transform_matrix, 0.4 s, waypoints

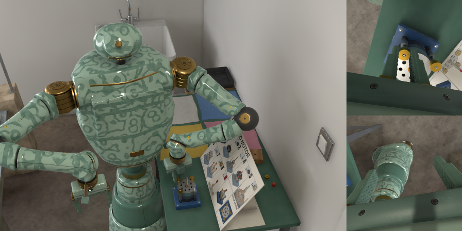R 354 -208 275, 0 1 -100, 1 -100 -1, 98. L 202 156 107, -1 -1 -100, -2 100 0, 19. Base. Camera 1215 -180 1335, -74 23 -63, 32 95 -2
right matrix: 1.000 0.011 -0.003 0.354 0.011 -1.000 0.008 -0.208 -0.003 -0.008 -1.000 0.275; gripper: 0.098
left matrix: -1.000 -0.017 -0.008 0.202 -0.017 1.000 -0.005 0.156 0.008 -0.005 -1.000 0.107; gripper: 0.019
base: 0.000 0.000 0.000

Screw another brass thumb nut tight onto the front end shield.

left matrix: -0.808 0.589 -0.006 0.201 0.589 0.808 -0.012 0.156 -0.002 -0.014 -1.000 0.107; gripper: 0.013
